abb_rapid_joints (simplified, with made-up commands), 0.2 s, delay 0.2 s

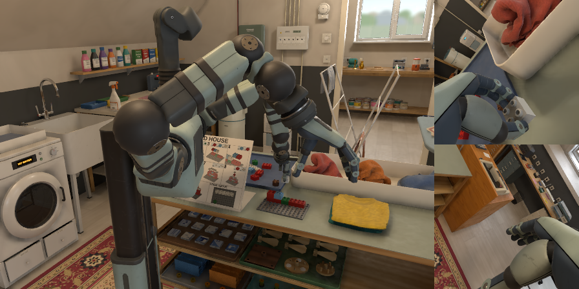R joints 170 59 50 103 84 -19 -53, 435 -357 441, 0 0 -100, 100 0 0, 81, tips 13 -10 103, 18 89 104, 3 90 105, -11 90 102. L joints 123 0 -19 113 19 3 69, 432 425 89, 0 0 -100, -20 -98 0, 26, tips 13 -18 105, 21 -57 105, 5 -57 105, -8 -36 47. Torso joints 795. Base. Camera 311 -975 701, -12 94 -31, 99 12 -2
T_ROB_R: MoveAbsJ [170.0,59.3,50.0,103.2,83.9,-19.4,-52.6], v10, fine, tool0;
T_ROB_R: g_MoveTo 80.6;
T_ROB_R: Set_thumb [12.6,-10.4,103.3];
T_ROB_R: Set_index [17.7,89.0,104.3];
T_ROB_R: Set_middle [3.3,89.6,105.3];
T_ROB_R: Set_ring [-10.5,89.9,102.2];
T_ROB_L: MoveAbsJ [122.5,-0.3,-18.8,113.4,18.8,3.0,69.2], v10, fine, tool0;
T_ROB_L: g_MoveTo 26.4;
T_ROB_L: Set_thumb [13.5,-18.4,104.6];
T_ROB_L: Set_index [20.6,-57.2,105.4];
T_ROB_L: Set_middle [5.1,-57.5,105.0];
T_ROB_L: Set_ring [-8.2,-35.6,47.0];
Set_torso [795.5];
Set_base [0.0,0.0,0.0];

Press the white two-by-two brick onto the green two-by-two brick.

T_ROB_R: MoveAbsJ [170.0,59.3,50.0,103.2,83.9,-19.4,-52.5], v10, fine, tool0;
T_ROB_L: MoveAbsJ [123.4,-9.1,-10.4,118.3,21.9,4.8,75.2], v200, fine, tool0;
T_ROB_L: g_MoveTo 11.6;
T_ROB_L: Set_thumb [15.4,-37.5,99.5];
T_ROB_L: Set_index [19.1,-46.6,102.6];
T_ROB_L: Set_middle [5.2,-48.4,101.9];
T_ROB_L: Set_ring [-8.2,-35.1,47.4];
Set_base [-0.1,0.0,0.0];
